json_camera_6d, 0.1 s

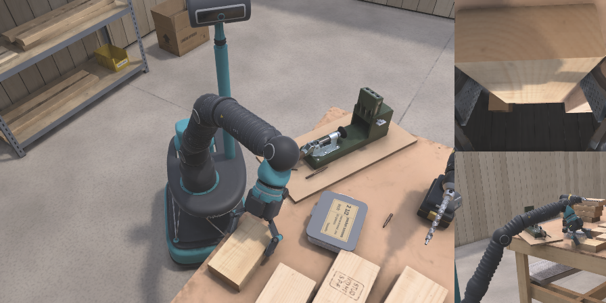R 52 217 877, -29 92 28, 79 39 -47, 96. Camera 805, -7 -70 -71
{"arm": {"position": [0.052, 0.217, 0.877], "rotation": [0.534, -0.085, 0.841, 0.795, 0.390, -0.465], "gripper": 0.096}}

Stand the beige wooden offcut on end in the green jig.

{"arm": {"position": [0.053, 0.227, 0.887], "rotation": [0.535, -0.087, 0.841, 0.795, 0.389, -0.465], "gripper": 0.096}}
